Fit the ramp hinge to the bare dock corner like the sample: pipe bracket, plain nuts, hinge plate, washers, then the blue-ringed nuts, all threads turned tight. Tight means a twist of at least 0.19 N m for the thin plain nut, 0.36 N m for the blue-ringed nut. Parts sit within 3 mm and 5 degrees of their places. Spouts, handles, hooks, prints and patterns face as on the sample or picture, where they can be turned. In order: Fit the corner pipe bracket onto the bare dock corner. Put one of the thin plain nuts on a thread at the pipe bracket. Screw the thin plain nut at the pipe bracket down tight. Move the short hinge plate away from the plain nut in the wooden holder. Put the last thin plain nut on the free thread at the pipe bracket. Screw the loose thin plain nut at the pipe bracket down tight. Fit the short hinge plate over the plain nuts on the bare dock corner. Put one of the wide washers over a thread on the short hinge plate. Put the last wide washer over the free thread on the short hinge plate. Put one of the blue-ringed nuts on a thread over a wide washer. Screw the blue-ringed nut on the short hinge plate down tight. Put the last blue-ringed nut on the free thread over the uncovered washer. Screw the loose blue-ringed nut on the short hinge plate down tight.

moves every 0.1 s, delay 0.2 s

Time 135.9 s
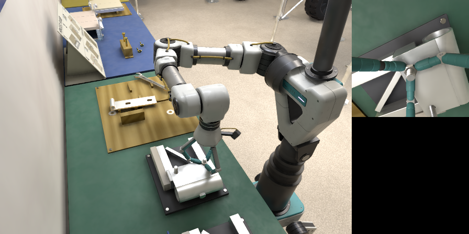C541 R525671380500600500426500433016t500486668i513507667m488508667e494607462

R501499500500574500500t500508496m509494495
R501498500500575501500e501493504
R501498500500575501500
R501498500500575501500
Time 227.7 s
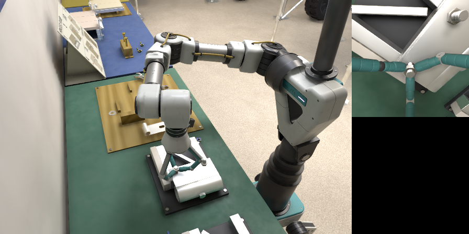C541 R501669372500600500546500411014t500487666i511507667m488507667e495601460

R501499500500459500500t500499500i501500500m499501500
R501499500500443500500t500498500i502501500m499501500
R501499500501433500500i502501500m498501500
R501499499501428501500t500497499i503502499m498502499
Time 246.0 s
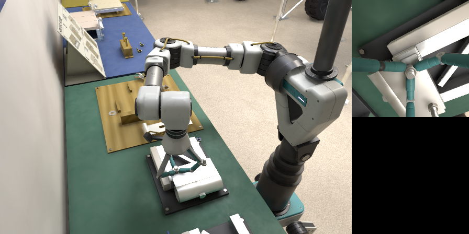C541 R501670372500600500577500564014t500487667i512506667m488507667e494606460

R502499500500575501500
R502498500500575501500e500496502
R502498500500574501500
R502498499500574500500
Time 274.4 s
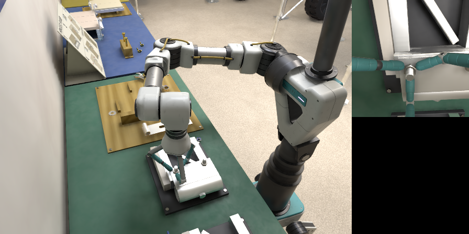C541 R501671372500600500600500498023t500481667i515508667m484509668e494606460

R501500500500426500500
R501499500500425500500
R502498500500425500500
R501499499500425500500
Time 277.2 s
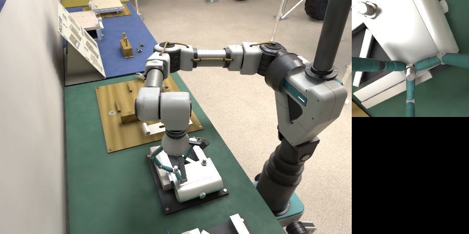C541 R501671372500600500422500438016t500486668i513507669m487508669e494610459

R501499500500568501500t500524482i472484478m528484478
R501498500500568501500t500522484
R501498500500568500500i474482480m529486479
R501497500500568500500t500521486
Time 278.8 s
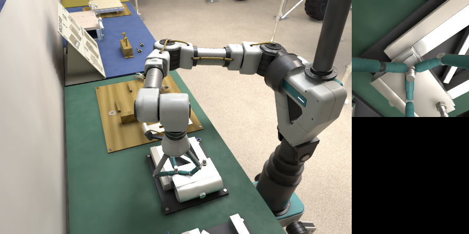C541 R501672372500600501585499552013t500488665i511508667m487506667e494607459

R502497499500568501500
R502497499500568501500e501494500
R502497499500568501500
R502496499500568501500
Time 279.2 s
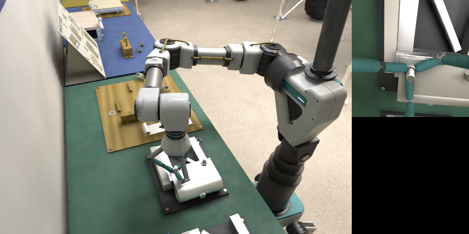C541 R501672372501600500596500472013t500488665i511508667m488506667e494607460

R502496499500565500500
R502496499500546500500m531489478
hold
hold
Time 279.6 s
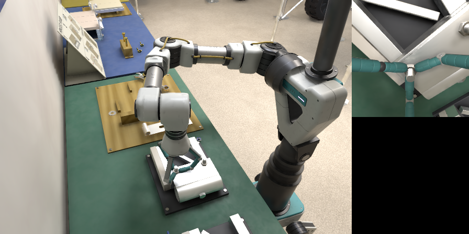C541 R501672372501600500551499414013t500488665i511508667m487506667e494605460

R502496499501501501500
hold
Rm531490477
Rt500516491i480485485m524490484
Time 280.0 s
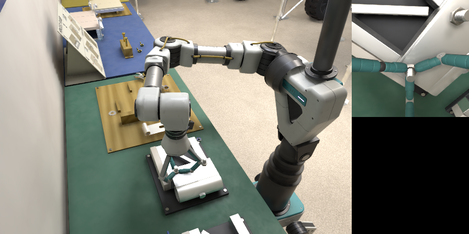C541 R501672372500600500546500411013t500488665i511508667m488506667e494605460

R502496499500497500500t500505497i492494496m509497496
R502496499500492500500t500499500i500500501m500500501
R502497499500476500500i501501500m499501500
R501498499501459501500t500499499i502501499m499501499
R501499499501443501500t500499499i502501499m498501499
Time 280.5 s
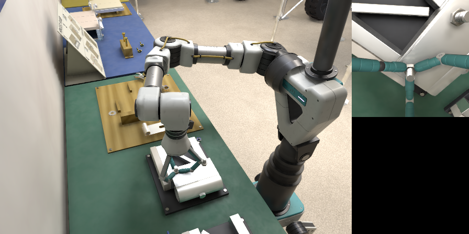C541 R501671372501600499551499414016t500486667i511508668m487506668e494605460

R501500499501433501500t500497500i503502500m497502500
R501500500500428500500t500497500
R501500500500426500500m499501500
R501499500500426500500i501500500
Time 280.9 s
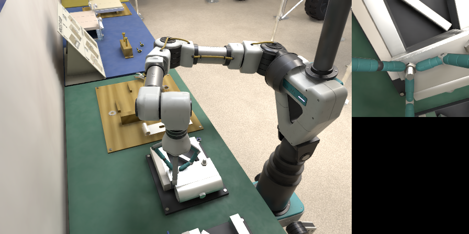C541 R501671371500600500594500465022t500483666i514510667m484508668e494606460

R501499500500425500500t500500501i501500500m500501500
R501499499500425500500t500499501
R501499499500425501500t500499501i501499500
R501499499500426501500
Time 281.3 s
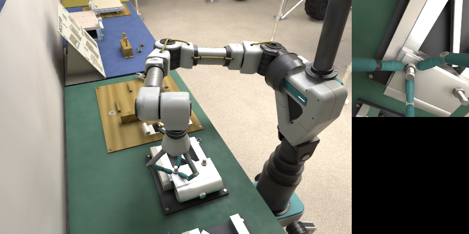C541 R501671372500600500586500551024t500482666i516510667m483509668e494608460

R502499500500426501500e500500501
R502499500500426500500
R501499500500426500500
R501499500500425500500
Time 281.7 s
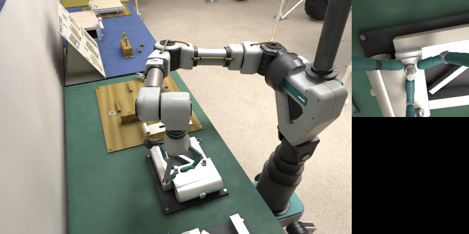C541 R501671372500600500514500599025t500481667i516509667m483509668e494608460

R501499499500425500500
R501499499500425500500
R501498499500426500500
R501499500500426500500
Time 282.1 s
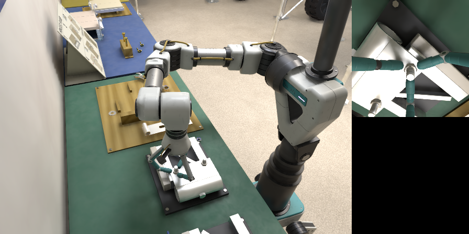C541 R501671372500600500431500572025t500481667i516509667m483509668e494609460

R501499500500426500500
R502499500500425501500
R501499499500425501500
R501498499500426500500
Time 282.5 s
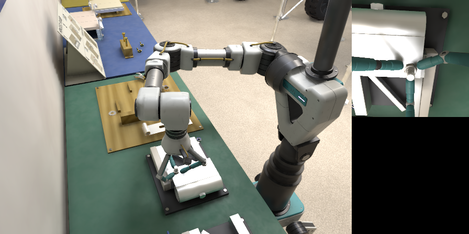C541 R501671372500600500400500492025t500481667i516509667m483509668e494610460

R501499499501430500500
R501499499501451500500
R502499499500474500500
hold
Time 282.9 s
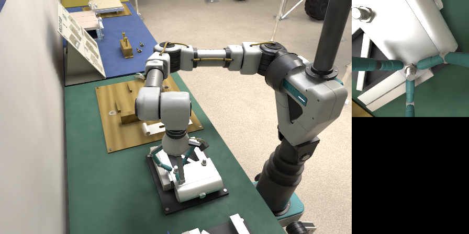C541 R501671372500600500442500419025t500481667i516509667m483509668e494611459

hold
hold
R501499499500503501500t500502501i498499500m503499500
R501499500500509501500t500504501i496498500m505498500
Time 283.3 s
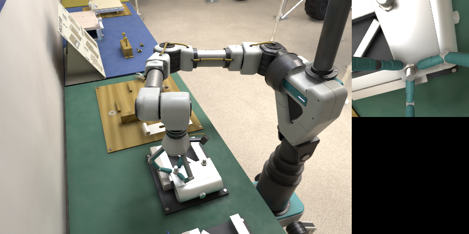C541 R501671372500600500454500411025t500481667i516509667m483509668e494611459

R501499500500524500500t500505500i496498500m504497500e500497501
R501499500500540500500t500505500i496498500m504497500
R501499499500555500500t500505500i499500500m500500499
R501499499500563500500t500505497i494497497m506496496
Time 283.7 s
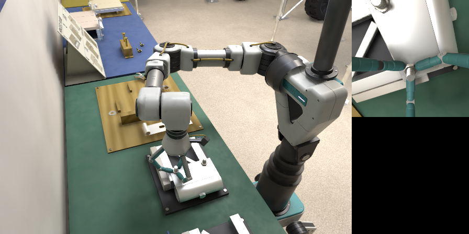C541 R501671372500600500439500420017t500485668i513507668m487508668e494610460

R501499499500567500500t500513490i483491489m517490489
R501499499500568500500t500521483i474485480m526484480
R501499500500568500500t500523482i473484478m528484478
R501499500500568500500t500519488i473483478
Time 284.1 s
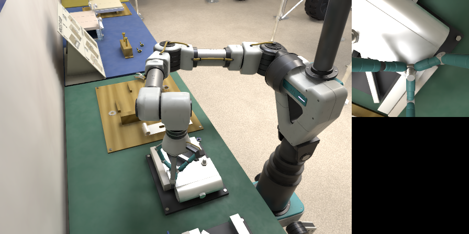C541 R501671372500600500401500483013t500489665i511507667m488507667e494609459

R501498500500568500500
R501498500500568500500
R501498500500568500500t500518489m529485478e500496502
R501498500500569500500
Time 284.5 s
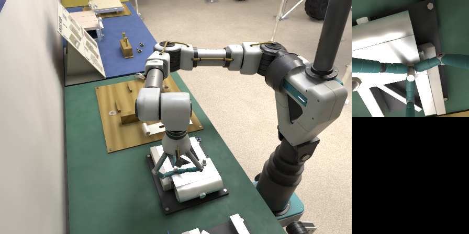C541 R501671371500600500420500560012t500490664i511508667m488507667e494609459

R501498500500569500500
R501498500500568501500
R502498500500568501500
R502498500500568501500
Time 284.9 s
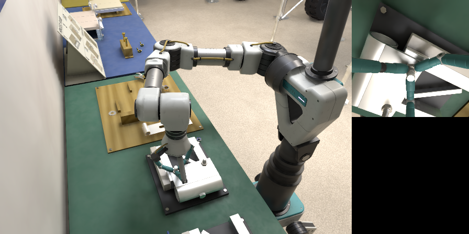C541 R501671371501600500490500600012t500490664i511508667m488507667e494608460

R502498500500568500500t500518490i472483477
R502498500500568500500
R502498500500568500500m530486477
R502498500500568500500
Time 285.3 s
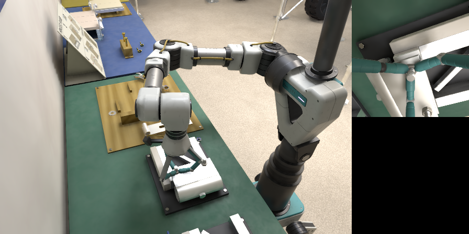C541 R501671371500600500566500575012t500490664i511508667m488507667e494608460

R502498500500568500500e500496501
R502498500500569500500t500517491i472483476
R502498500500569500500
R501499501500479500500i468486475
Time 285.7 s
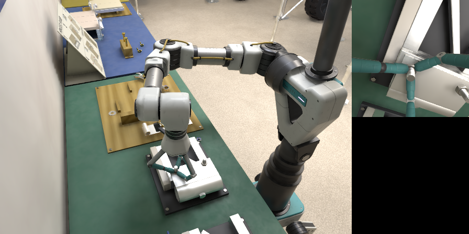C541 R501671371500600500600500504013t500490664i514507667m490508667e494606460

R502500502t500519489i465489474m522481479
hold
Ri466488473m522480480
hold
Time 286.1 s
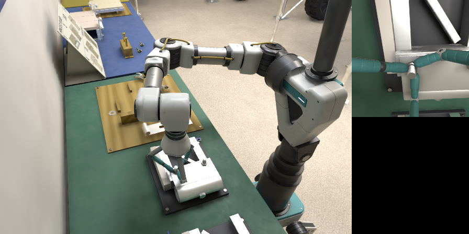C541 R501671371500600500600500500014t500489665i514505668m492511666e494607460

R500501499500503500500i470487476m526482479
R500501499500509500500
R501501499500514500500
R501501500500517500500
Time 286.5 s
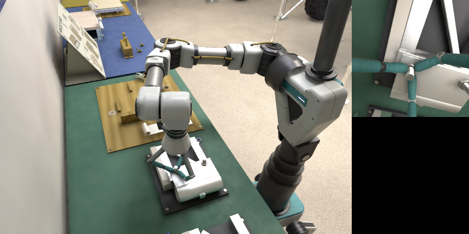C541 R501671372500600500599500511013t500489665i512506666m490509666e494607460

R501501500500518500500
R501501500500518500500i468488477m524480479
R501501501501515500500
hold
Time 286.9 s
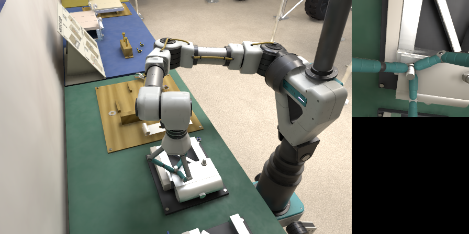C541 R501671371500600499600500493014t500489666i514505666m492511666e494606460

Ri467490476m522478479
hold
hold
R501499500500500500500i466491476m521476479
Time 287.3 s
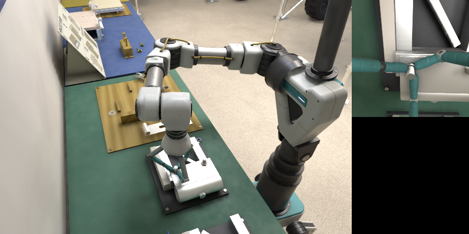C541 R501671371500600500599501484014t500488666i515505666m493511666e494606459

hold
hold
hold
R501499500500500500500
Ri465492476m521475479
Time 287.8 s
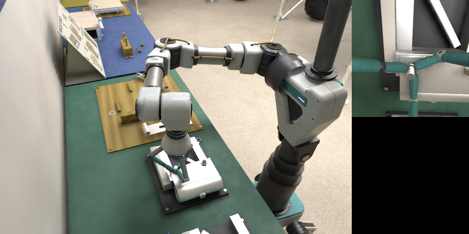C541 R501671371499600500599501485014t500488666i514505666m492511666e494606459

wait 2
R501500500t500514493i474493484m517482486
R501501501499500499500t500504498i491498497m505494497
R501501501499499499500t500499500i500500501m500500501
R501502501500497499500t500498500i501501500m499501500
